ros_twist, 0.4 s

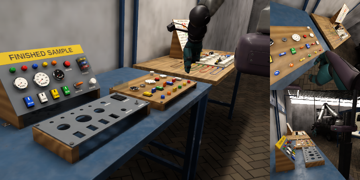R 385 -196 121, -9 11 -99, 48 -87 -14, 22, tips 15 21 124, 15 72 125, 6 43 75, -10 40 66, -22 39 60. Base. Camera 58 682 335, 53 -78 -33, -82 -57 4

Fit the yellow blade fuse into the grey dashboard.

twist: {linear: {x: 0.024, y: -0.008, z: -0.060}, angular: {x: -0.07, y: 0.08, z: -0.51}}
gripper: {position: 0.022}
thumb: {thumb_x: 0.000, thumb_y: 0.000, thumb_z: 0.000}
index: {index_x: 0.000, index_y: 0.000, index_z: 0.000}
middle: {middle_x: 0.000, middle_y: 0.000, middle_z: 0.000}
ring: {ring_x: 0.000, ring_y: 0.000, ring_z: 0.000}
little: {little_x: 0.000, little_y: 0.000, little_z: 0.000}
cmd_vel: {linear: {x: 0.000, y: 0.000}, angular: {z: 0.000}}
